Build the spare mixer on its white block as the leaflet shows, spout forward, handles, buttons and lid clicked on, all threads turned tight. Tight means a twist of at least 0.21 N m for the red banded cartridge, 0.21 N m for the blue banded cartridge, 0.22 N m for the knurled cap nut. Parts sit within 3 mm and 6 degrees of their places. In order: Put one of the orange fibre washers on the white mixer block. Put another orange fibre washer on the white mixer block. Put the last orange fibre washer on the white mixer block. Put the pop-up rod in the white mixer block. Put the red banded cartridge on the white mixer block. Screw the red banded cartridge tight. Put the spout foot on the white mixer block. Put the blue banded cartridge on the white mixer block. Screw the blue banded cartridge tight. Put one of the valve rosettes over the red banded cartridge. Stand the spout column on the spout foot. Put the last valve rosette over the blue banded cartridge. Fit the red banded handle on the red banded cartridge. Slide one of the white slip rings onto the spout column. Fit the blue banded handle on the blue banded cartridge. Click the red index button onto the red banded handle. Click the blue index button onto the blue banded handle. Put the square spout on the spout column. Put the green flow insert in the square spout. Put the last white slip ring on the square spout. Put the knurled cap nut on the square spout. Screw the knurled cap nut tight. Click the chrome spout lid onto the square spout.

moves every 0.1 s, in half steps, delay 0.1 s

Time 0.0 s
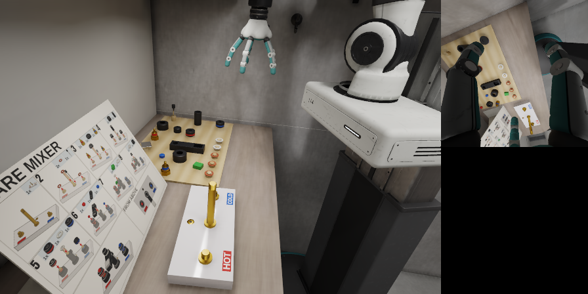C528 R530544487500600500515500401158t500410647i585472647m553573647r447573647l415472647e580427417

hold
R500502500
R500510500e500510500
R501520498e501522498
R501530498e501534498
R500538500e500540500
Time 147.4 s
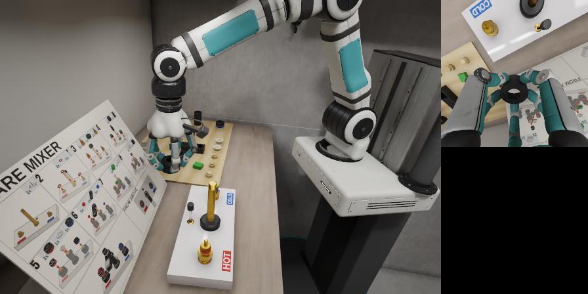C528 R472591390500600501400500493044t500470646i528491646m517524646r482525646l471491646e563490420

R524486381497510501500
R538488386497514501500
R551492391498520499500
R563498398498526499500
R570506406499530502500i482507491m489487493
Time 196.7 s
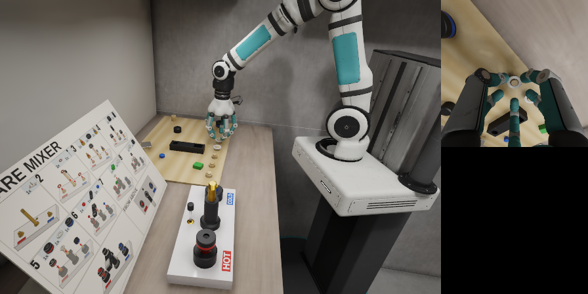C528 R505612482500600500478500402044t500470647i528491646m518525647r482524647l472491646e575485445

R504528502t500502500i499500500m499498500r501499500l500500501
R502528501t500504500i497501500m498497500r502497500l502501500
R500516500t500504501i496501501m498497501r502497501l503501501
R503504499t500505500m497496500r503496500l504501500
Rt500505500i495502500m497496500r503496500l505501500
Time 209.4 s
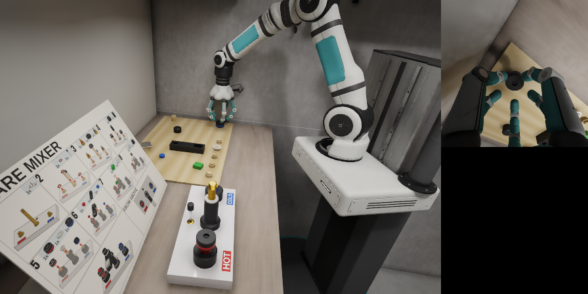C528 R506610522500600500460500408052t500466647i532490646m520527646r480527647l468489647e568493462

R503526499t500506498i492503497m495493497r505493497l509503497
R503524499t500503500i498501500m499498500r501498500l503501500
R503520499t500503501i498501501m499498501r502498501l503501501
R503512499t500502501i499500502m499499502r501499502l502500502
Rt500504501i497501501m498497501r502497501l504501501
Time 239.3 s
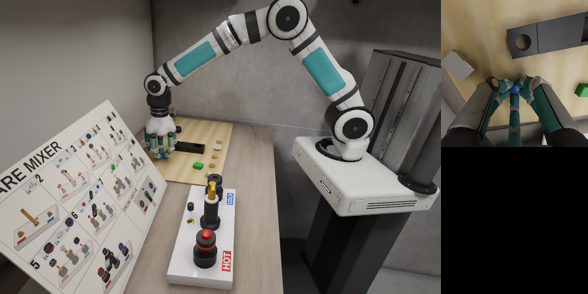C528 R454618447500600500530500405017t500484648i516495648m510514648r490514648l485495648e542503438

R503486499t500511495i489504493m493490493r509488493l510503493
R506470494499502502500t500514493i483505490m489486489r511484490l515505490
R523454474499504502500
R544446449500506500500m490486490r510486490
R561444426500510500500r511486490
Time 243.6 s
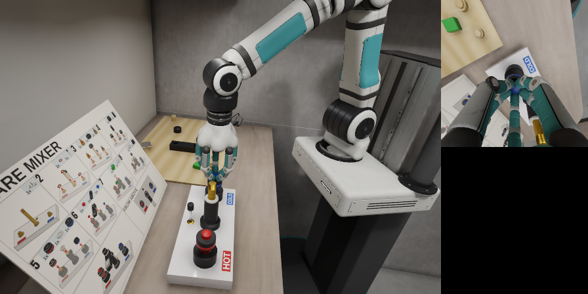C528 R502596391500600500504500400014t500485647i515495647m510513647r492512647l486496646e583482424

Rt500510495i487504493m493489493r508490494l510503494
Rt500503498i496501498m498496498r503497498l504501498
Rt500499500i501500500m500501500r500501500l499500500
hold
Rt500499500m500501500r499501500
Ri500500499m501500500l500500499
Rt500497499i503499499m502502499r498502499l497499499
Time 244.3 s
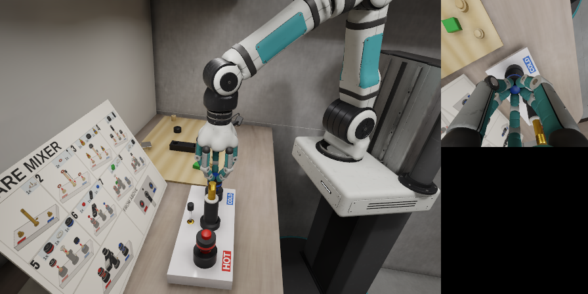C528 R502596391500600500504500400018t500483647i517494647m511515647r490514647l484495647e583482424

Rt500492499i507498499m504505499r496506499l493498499
Ri506498500m504506499r495506499l493498500
Rt500496500i503499500m502503500r497504500l496499501
Rt500502500i499500500m499499500r501499500l500500501
R502496501t500505501i496501501m498497501r502497501l503501501
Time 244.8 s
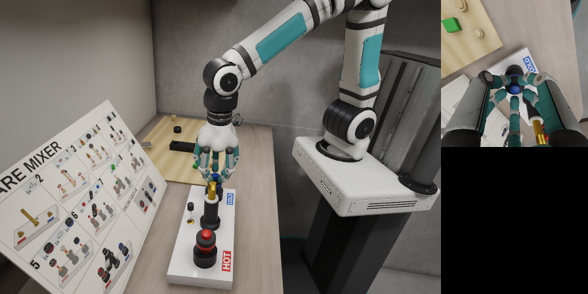C528 R502596391500600500504500400032t500476646i523493646m514519646r486519646l478493646e583482424

R502494501t500505500m497497500l504501500
R504494502t500505500i496502500m497496500r503496500l505501500
R503496504t500506500i494502500m497496500r503495500l505501500
Rt500505500i494502500m497496500r503495500l505501500
Rt500506500i495502500m497496500r503495500l505502500
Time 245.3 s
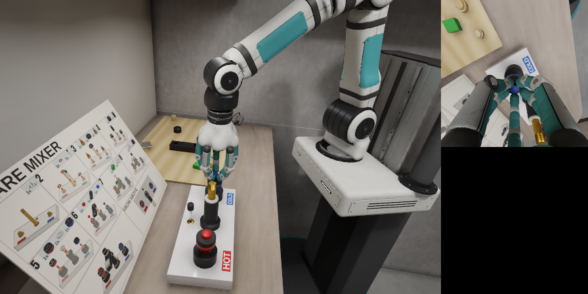C528 R502595391500600500504500400018t500484647i517495647m510514647r490514647l483494647e584482424

Rt500500499i496501499m500499499r500499499l501500499
Rt500507496i491503495m495493495r506491494l509503495
R502502501t500513492i484505490m490486490r511485489l516505490
R501504503t500517490i479507485m487482487r514481485l521507486
R501506503
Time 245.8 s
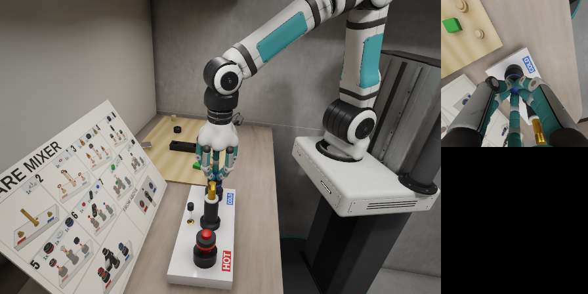C528 R502596391500600500504500400015t500486647i514495647m509512646r491513647l485495646e584482424

R501508503t500515491i480507487m488484488r513481486
R502508501
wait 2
R502504501
R502500501
R502496501
R502494501
R502494501t500513493i484506490m489487491r510483489l516506490
Rt500514492i482506488m488486489r511481487l518507488
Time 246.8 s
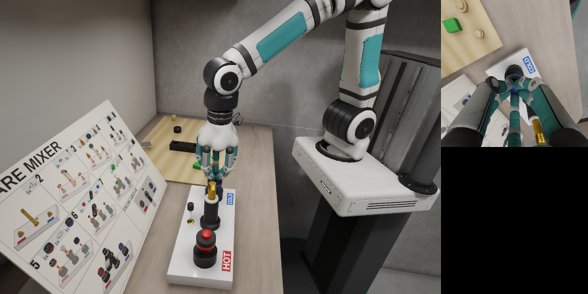C528 R502596391500600500504500400014t500486646i513496646m509512646r491513647l486495646e584482424

Ri483506489m489487490r511483488l517506489
Rt500508496i490503494m495492495r507490493l509503495
R501500503i489503493m494491494r507491493l511504494
R501498503t500507496i488504492m493490493r508490492l512504493
Rt500508495i487504491m493489492r509489491l513505492
Ri485505491m492489491r509488491l514505491
R503496504t500510494i484505490m491488490r510487490l515505490
Rt500510493i483505488m491487489r511486488l516506489
Rt500511493m490486489l517506488
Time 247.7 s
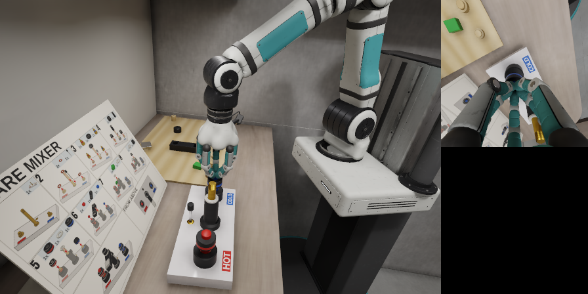C528 R502595390500600500504500400006t500490645i511497645m507510645r493509645l488496645e584482424

hold
R501494503r511485488
R501490503
R501492503
R503496504
R503500504
R501502503t500510493r511486488l517506489
R501504503t500505496i489503492m494491493r507491492l511504493
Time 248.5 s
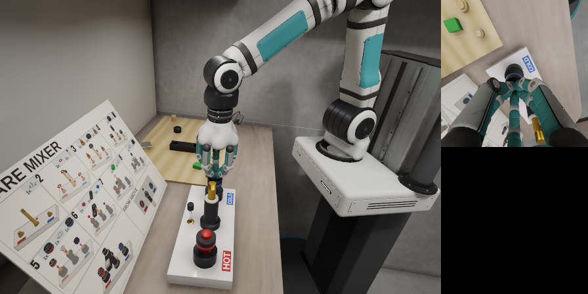C528 R502595391500600500504500400006t500491645i511497645m507510645r493510645l488496645e584482424

Rt500495500i501499498m501501498r500501498l499500498
Rt500488502i510497501m506508501r494508501l491497501
Rt500487502i511496502m507510502r493510502l489497502
Rt500489502m506508503
Rt500496501
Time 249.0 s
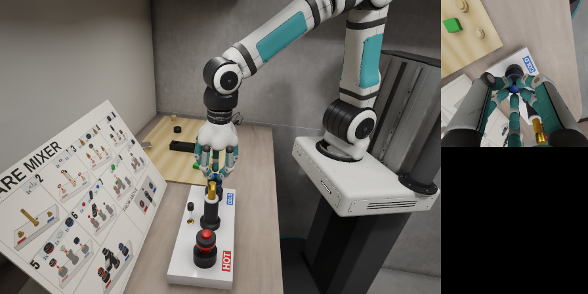C528 R502595391500600500503500400026t500479646i519494646m512517645r488517646l480494646e584482424

Rm501501501r499501501l499500501
Rt500502500i499500500m499499500r501499500l501500500
Rt500505500i495501500m497496500r503496500l505501500
Rt500505500r503496500
Rt500505500i495502500m497496500r503496500l505502500
Rt500505500i495502500m497496500r503496500l505502500
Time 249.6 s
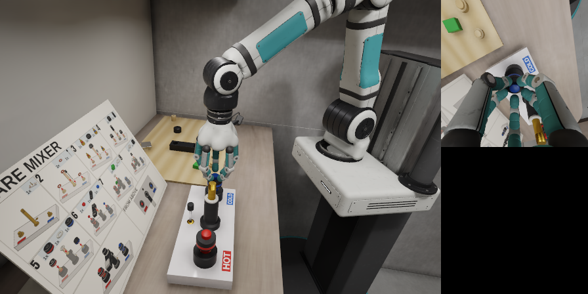C528 R502595391500600500504500400024t500480647i519493647m512516647r488517647l481494647e584482424

Rt500505500i495502500m497496500r503495500l505502500
Rt500505500i495502500m497496500r503495500l505502500
Rt500503499i496501498m498496498r503496498l504501498
Rt500508495i488504493m493490493r507490493l512504493
Rt500513491i481506487m488484487r512484487l519506487
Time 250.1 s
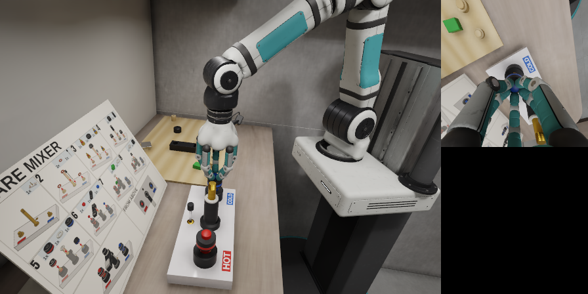C528 R502595391500600500504500400015t500485647i515495647m509513647r491513648l485495647e584482424

hold
Rt500507496i489504493m493491494r507490493l511504493
R503502504m494492494l510503494
Rt500505497i489504493r506491493l511504493
Rm493490493r507490493l512504493
R503506504t500506496i487504492m492489492r508489492l513504492
R503510504t500507496i486505491m491488491r508489491l514505491
R503514504t500508495i485505490m491488490r509488490l515505490
R503516504t500509495i484505489m490487489r510487489l516505489
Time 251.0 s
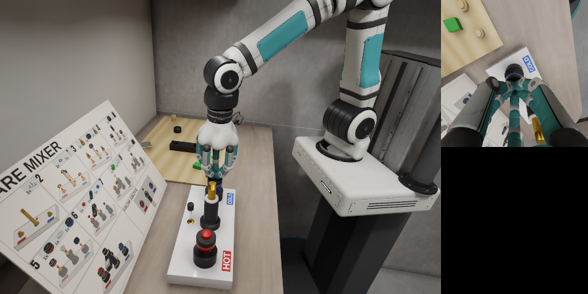C528 R502595390500600500504500400006t500490644i511496645m507509645r493509645l489496645e584482424

Rt500509494i483506488r510486488l517506488
Rm490486489r510486489
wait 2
R503512504
R503508504
R503504504
R503500504
hold
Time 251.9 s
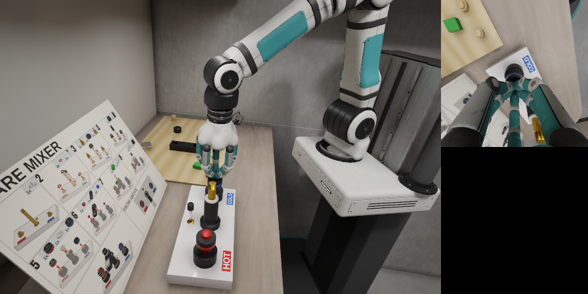C528 R502595390500600500504500400006t500490644i511496645m507509645r493509645l489496645e584482424

hold
R503498504
R503496504
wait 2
R503492504
R503490504
R503492504
R503496504
R503498504
R503502504
Rt500504497i489503493m494491493r506491493l511503493
Rt500494501i501500499m501501499r499501499l499500499
Rt500488503i510497502m506508502r494508502l491497502
Rt500488503i511496502m507510502r493510502l489496502
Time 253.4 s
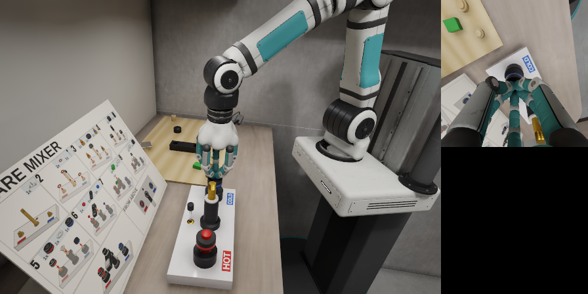C528 R502595390500600500504500400007t500489644i511496645m507510644r493510645l488496645e584482424

Ri509497502r493510503l488496503
Rm503504501r496505501l494498501
Rr499501500l499500500
Rt500502500i499501500m499499500r502498500l503501500
Rt500505500i495502500m497496500r503496500l505502500
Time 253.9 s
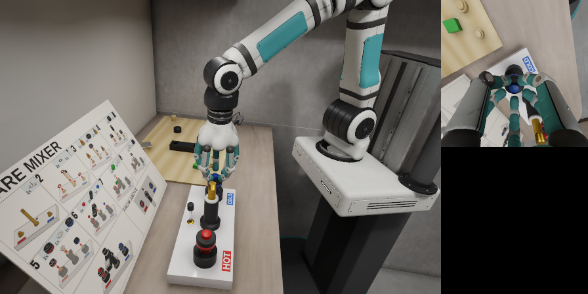C528 R502595391500600500504500400031t500477647i522493647m514519646r486520647l477493647e584482424

Rt500505500r503496500l505502500
Rt500505500i495501500m497496500r503495500l506502500
Rt500505500i495501500m497496500r503495500l506502500
Rt500505500i495501500m497496500r503495500l506502500
Rt500505500i495502500m497496500r502497500l501500499
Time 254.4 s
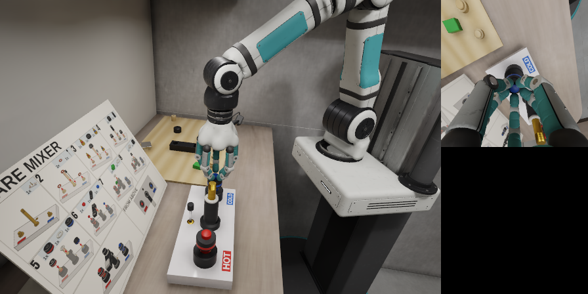C528 R502595391500600500504500400018t500484647i516495647m510514647r489514647l484495647e584482424

Rt500501499i498501499m499498499r502498498l504501498
Rt500506496i492503495m495493495r506491494l511503494
hold
Rr506492495
Rt500504498r505494496l509504495
Rm497496497r504495497l507503496
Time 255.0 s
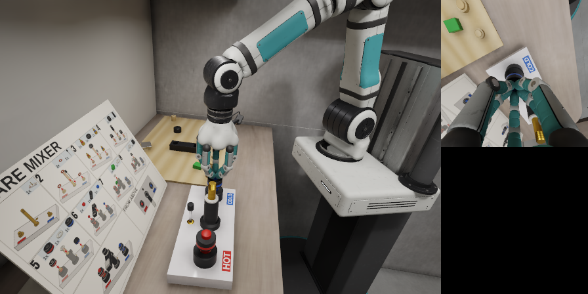C528 R502595391500600500504500400008t500489645i511497645m507510645r493510645l489496646e584482424

Rt500503498i493502496m496495496r505494496l508503495
Rt500504498i492502496m495494496l509503495
R503508504t500505497i491503494m495493495r506492494l510504494
R503512504t500505497i490503494m494492494r507491494l511504493
R503516504t500506497i489503493m493491494r507490493l512504493
R503518504t500506497i487504493m493490493r508490493l514505492
R503520504t500507496i486504492m492489492r509489492l515505491
Rt500508495i485505491m491488491r509488491l516506490
Rt500509495i484505490m491487490r510487490l517506489
Rt500509494i483505489m490486489r511486489l518507488
Rt500510494i482506488r511485488l519507488
R503516504
R503510504
